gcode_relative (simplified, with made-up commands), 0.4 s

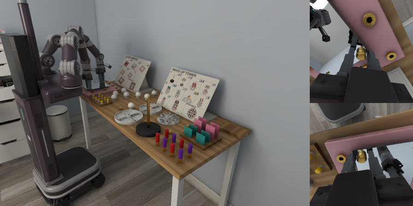R 323 93 60, 0 0 -100, 19 98 0, 33. L 509 181 60, 0 -1 -100, 85 52 0, 33. Base. Camera -464 -1368 600, 68 62 -40, 67 -74 1

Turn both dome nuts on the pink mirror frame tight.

T1 G91 G1 X-0.7 Y0.4 Z0.0 A-0.1 B0.1 C-24.0 S0.3
T2 G91 G1 X0.3 Y0.0 Z-0.1 A-0.1 B-0.3 C-24.4 S0.5
